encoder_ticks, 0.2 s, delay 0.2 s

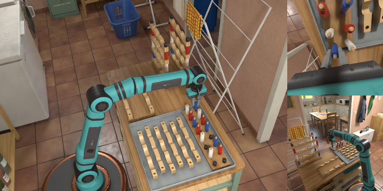R joints -22 15 84 0 81 -87, 755 275 934, 0 0 -100, -95 -32 0, 21. Base. Camera 610 -987 2300, -9 70 -71, 100 4 -8
1802,2215,3009,2047,2968,1055,21,0,0,2048

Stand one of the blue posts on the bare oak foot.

1776,2165,2975,2047,3051,1081,0,0,0,2048
